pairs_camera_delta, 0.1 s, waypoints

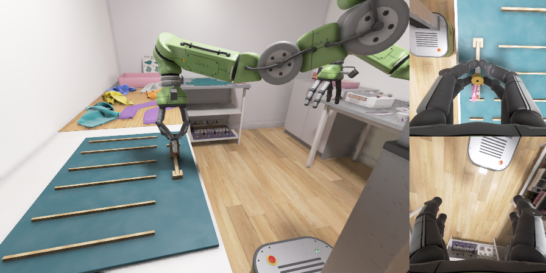R 495 -145 775, -2 90 44, -89 18 -42, 126, tips 18 -74 147, 18 74 147, -18 74 147, -18 -74 147. L -95 -2 580, 4 98 17, -98 7 -20, 0, tips 19 8 146, 18 -5 146, -18 -17 146, -18 17 146. Base. Camera 370, 2 -90 -44

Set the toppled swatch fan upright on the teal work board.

R: position x=+0 y=+0 z=+0 | L: position x=+1 y=+3 z=-3 rotation rx=+1.5 ry=+0.0 rz=+0.1 grip=+1 thumb thumb_x=+0 thumb_y=-2 thumb_z=-1 index index_x=+0 index_y=+3 index_z=-2 middle middle_x=+0 middle_y=+3 middle_z=-1 ring ring_x=+0 ring_y=-3 ring_z=-1 | base forward=+0 left=+0 turn_left=+0.0
